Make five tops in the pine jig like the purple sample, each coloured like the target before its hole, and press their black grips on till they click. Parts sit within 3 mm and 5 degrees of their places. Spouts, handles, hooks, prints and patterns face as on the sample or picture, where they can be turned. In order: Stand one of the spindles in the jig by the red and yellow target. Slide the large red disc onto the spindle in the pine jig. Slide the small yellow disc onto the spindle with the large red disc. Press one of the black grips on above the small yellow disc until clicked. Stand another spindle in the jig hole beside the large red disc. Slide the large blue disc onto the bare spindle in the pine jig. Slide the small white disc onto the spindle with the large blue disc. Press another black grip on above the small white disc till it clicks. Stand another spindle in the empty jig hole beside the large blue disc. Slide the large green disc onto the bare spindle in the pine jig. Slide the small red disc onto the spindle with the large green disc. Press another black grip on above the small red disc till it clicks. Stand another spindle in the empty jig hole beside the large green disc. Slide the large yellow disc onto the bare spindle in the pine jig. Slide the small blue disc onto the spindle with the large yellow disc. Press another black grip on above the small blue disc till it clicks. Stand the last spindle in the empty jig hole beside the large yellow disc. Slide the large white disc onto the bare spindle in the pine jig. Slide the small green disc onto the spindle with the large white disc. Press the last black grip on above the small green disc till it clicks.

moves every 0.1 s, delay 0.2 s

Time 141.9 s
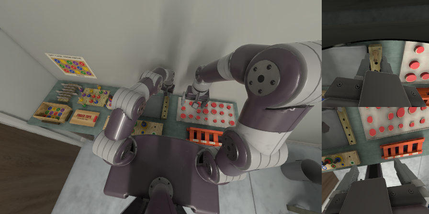C562 R542643329500600500599500484094e549535280 L513704386500600500593500462030e489605335

hold
hold
hold
L499500499500500500470
hold
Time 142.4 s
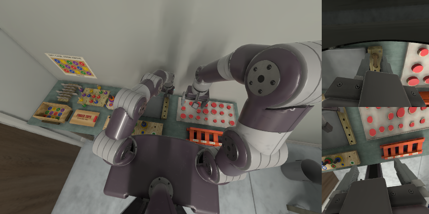C562 R542643329500600500599500484094e549535280 L513708386500600500593500462030e490609336

hold
hold
L500494499
L500485499
L497479492
L492477479
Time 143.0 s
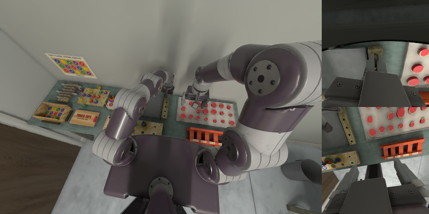C562 R542643329500600500599500484094e549535280 L513708386500600500593500462009e490608335

L487480466
L484487457
L482493452
L481496450
L481498450
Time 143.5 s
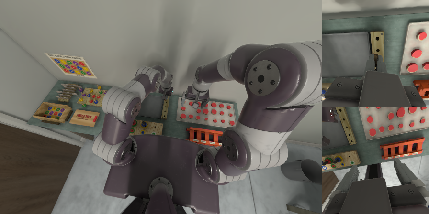C562 R542643329500600500599500484094e549535281 L509698374500600501593500462009e487592329

L481500450
L481500450
L481500450
L482500451
L483500454
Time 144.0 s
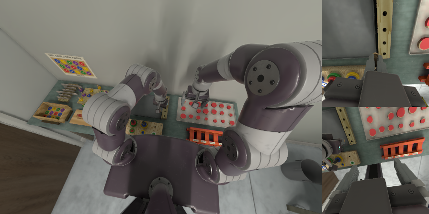C562 R543643329500600500599500484094e549535281 L499697349500600500593500462009e483580317

L486500462
L489500471
L494500482
L497500492
hold
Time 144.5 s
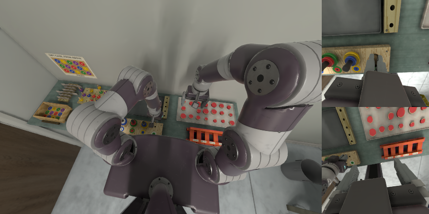C562 R543643329500600500599500484094e549535281 L492698328500600500593500462009e481574309

hold
hold
L499504493
L498508488
L498508491
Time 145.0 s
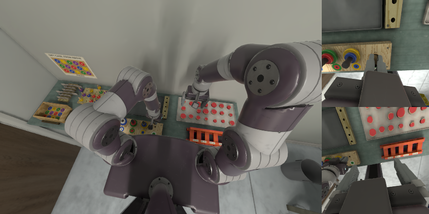C562 R543643329500600500599500484094e549535281 L491698326500600500593500462009e481574308

L499506497
L499506499
L499507499
L500509499
L500510499
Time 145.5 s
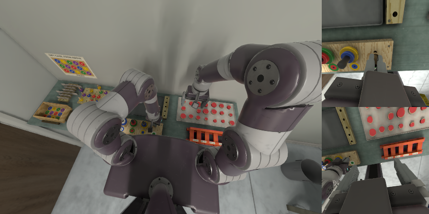C562 R543643329500600500599500484094e549535281 L490702323500600500593500462009e482577309

L500509499
L500507499
hold
hold
hold
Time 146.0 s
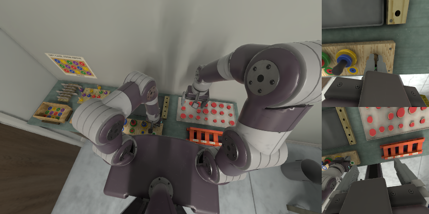C562 R543643329500600500599500484094e549535281 L490707323500600500593500462009e483582311

L500499499500500500515
hold
hold
hold
L499495500
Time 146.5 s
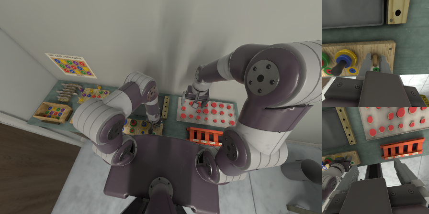C562 R543643329500600500599500484094e549535281 L490707323500600500593500462024e483582311

L499486500
L497474501
L493463505
L483463511
L471472521
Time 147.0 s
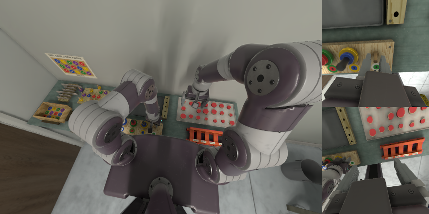C562 R543643329500600500599500484094e549535281 L490702323500600500593500462024e482577309

L462485529500500500540
L458497532500500501540
Re500499500 L456505532500500501535e473510516
L456510532
L457513532
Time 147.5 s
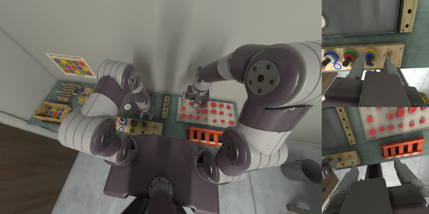C562 R543643329500600500599500484094e549535281 L475690335501600500593499462064e468568310

L457515531
L457517531
L457518531
L460518529
L462517528
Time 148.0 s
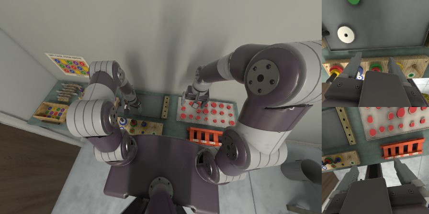C562 R543644329500600500599500484094e549535281 L452697352501600499593499462070e454577321

L468514523
L476510517
L485505510
L493502505
hold
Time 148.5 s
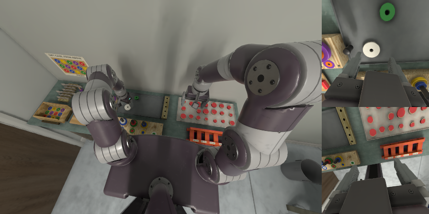C562 R543643329500600500599500484094e549535281 L434705365501600499593499462070e444589328

L501499499
hold
L501504499
L500514499
L500521499
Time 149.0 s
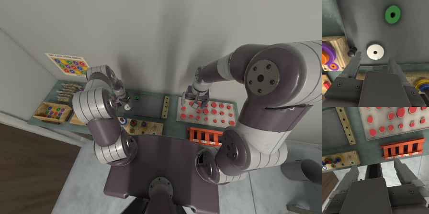C562 R543644329500600500599500484094e549535281 L432706366500600500593500462070e443590329

L500524499
L501520499
L501513499
L501505499
L500501499
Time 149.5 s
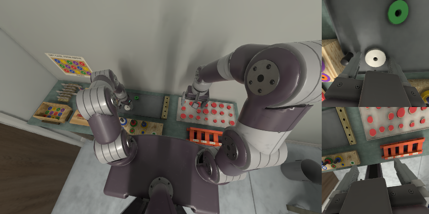C562 R543644329500600500599500484094e549535281 L432716366500600499593500462070e442599331

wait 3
L501499499
hold
L502498498
hold
hold
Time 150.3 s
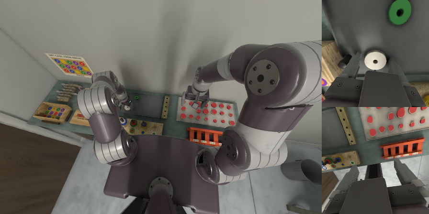C562 R543644329500600500599500484094e549535281 L432718366500600500593500462070e442601332

hold
L501499500500500500460
L501499500500500500460
L500499499500500500460
L500499499501500500490
L501494498501500500490
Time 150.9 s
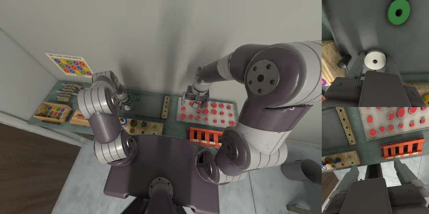C562 R543644329500600500599500484094e549535281 L432718366500600500593500462054e442600332

L503485497500500500490
L510476493
L522471486
L534471478
L541475473
